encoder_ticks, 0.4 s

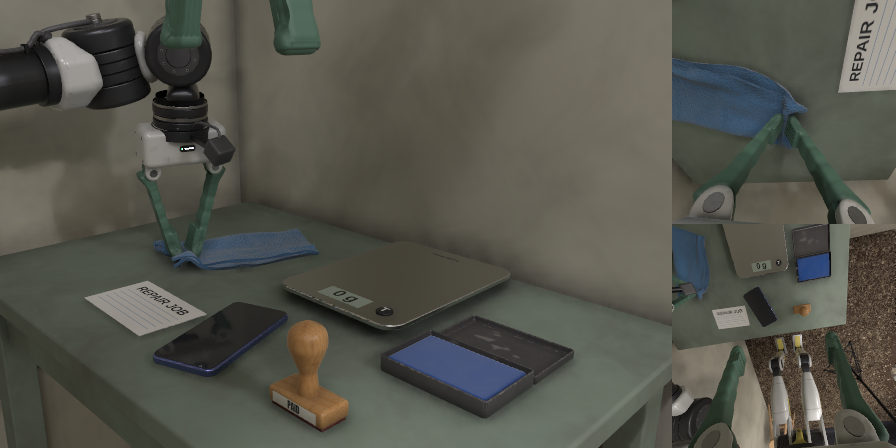R joints 156 -2 -128 101 -45 30 -167, 511 -25 283, 0 0 -100, 0 -100 0, 124. L joints 58 0 0 73 -34 -103 -72, 647 282 15, 4 13 -99, -96 26 -1, 4. Torso joints 449. Camera 206 -439 292, 67 68 -29, 71 -70 0
3823,2022,593,3200,1540,2393,148,124,2705,2052,2049,2884,1658,877,1228,4,449

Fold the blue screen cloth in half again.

3823,2021,593,3198,1540,2394,147,124,2711,2055,2041,2869,1661,885,1232,6,449
